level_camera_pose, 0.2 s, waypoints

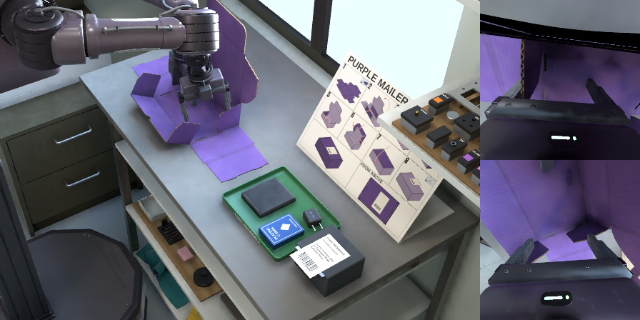R -81 1192 1429, 10 99 6, 96 -11 27, 109. L -158 1266 1609, -5 100 -3, 52 0 -85, 109. Base. Camera 1282, 1 69 72, 100 -1 0
R480798607510599506596489527109 L460817652495600497552500415109 B500500500

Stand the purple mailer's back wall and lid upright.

R477794605509599505595490528108 L460819653495600499553502415109
